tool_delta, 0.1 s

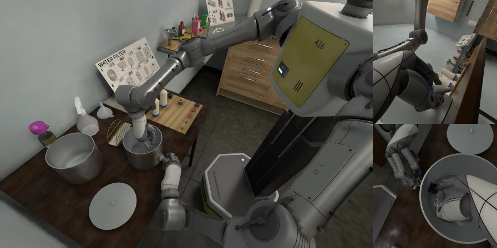R -76 611 479, 57 73 38, -29 61 -73, 0, tips 27 86 101, 31 119 131, 5 43 70, -11 40 63. L -25 667 385, -37 49 79, -29 75 -60, 14, tips 16 -35 134, 25 -67 135, 7 -64 135, -11 -47 60. Base. Camera 710, 6 73 68, 100 -9 0

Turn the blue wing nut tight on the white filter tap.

R504508498500500500500t500499500i500501500m500500499r500500500 L500500500490499509486t496481494i498513496m500505498r500500500 B500500500
